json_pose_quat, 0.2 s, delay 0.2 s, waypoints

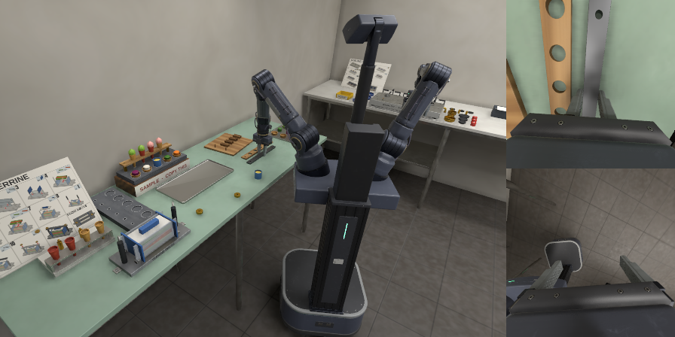R 386 -406 315, 0 0 -100, 0 -100 0, 110. L 370 415 13, 0 0 -100, -50 -87 0, 28. Base. Camera -1316 343 888, 86 6 -50, 9 -100 3
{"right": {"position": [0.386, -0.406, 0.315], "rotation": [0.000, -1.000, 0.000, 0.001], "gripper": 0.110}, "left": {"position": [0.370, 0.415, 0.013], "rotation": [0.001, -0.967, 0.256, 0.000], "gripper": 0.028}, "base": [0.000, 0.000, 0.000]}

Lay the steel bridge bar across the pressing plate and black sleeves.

{"right": {"rotation": [0.000, -1.000, 0.000, 0.000]}, "left": {"position": [0.372, 0.416, 0.027], "rotation": [0.001, -0.967, 0.257, -0.001], "gripper": 0.000}, "base": [0.001, 0.000, 0.000]}
